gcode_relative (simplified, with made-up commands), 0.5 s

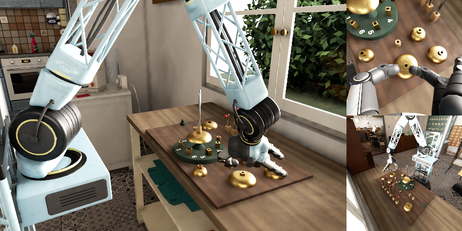R 604 -129 78, 33 47 -82, 82 -57 0, 21, tips 0 -23 158, 30 124 158, 0 21 160, -30 124 157. Base. Camera 41 -703 529, 45 83 -33, 88 -48 -2

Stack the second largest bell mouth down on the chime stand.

G91 G1 X2.2 Y-0.7 Z-7.3 A0.1 B0.3 C-0.4 S21.8
M100 (index) 0.0 -1.3 0.3
